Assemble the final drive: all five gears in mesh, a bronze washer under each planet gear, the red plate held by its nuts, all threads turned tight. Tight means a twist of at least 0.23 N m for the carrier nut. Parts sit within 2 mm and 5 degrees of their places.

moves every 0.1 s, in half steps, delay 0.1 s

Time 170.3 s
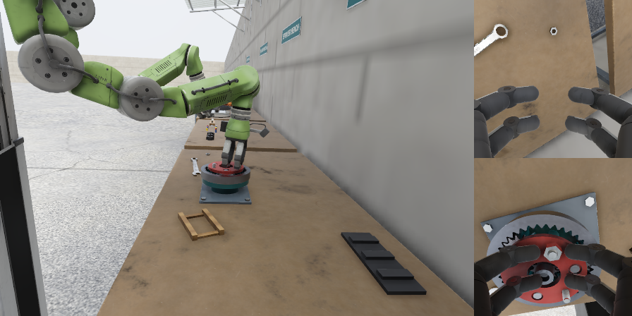C515 R501566460490599498516500401021t518482630i518519631m482518631r482481631e445512416 L476539553534591525534463587029t518523631i518477631m482478631r482522631e398516497

R501500486500418502500t500504500i500495500m500495500r500505500
R500500492500464500500t500499500i500495500m500495500r500505500e502480502 Le502502500
R501498496t500500499i500497498m500497498r500503498
Rt500503497i500493495m500494496r500506496
R498500500500504500500t500507496i500489493m500491494r500509494
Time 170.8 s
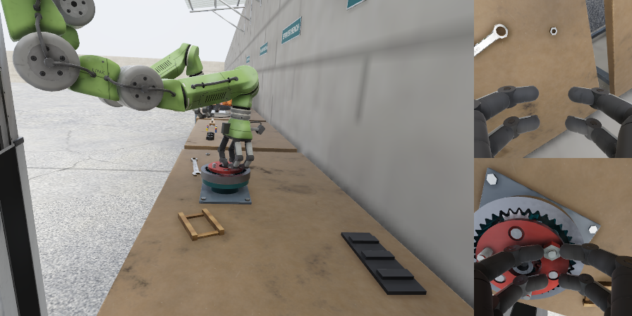C515 R501566458491599494551500414015t518484630i518514631m482512630r482487630e445509416 L476539553534591525534463587029t518523631i518477631m482478631r482522631e398516497

R497498505500542500500
R493496511500588500500t500508497i500488495m500493497r500507497
R496498516500614500500t500508497m500495499r500505499
R500498518500620500500i500487495m500494499r500506499
R504498517500622498500t500508496i500486493r500506498
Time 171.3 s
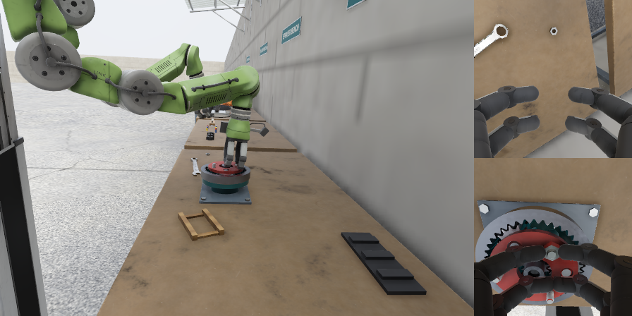C515 R501566461489599500490499400012t518486630i518514630m482506627r482494627e445513415 L476539553534591525534463587029t518523631i518477631m482478631r482522631e398516497

R507500516500622498500i500487494m500495498r500505498
R511500513500622498500t500505497i500489494m500497498r500503498
R514500511502622500500t500504498i500490496m500499499r500502499
R515500507502622500500t500503499i500492497m500500499r500501500
R518500504500622500500m500501500r500499500
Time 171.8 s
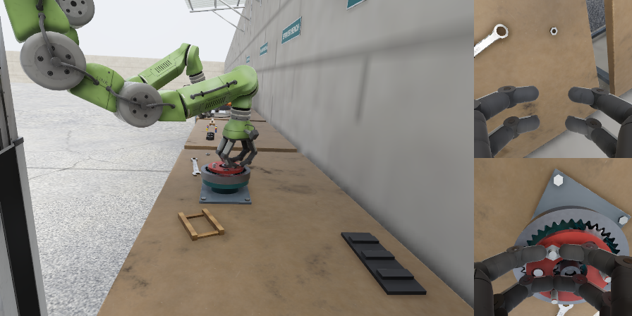C515 R503566465496599510406500465012t518486630i518514631m482507628r482494628e444519415 L476539553534591525534463587029t518523631i518477631m482478631r482522631e398516497

R518500500500620498500t500502499i500493497
R517500496500622498500m500500501
R516500491500622500500
R515500487500622500500t500504498i500491496m500499500r500501500
R512500484500622500500m500498499
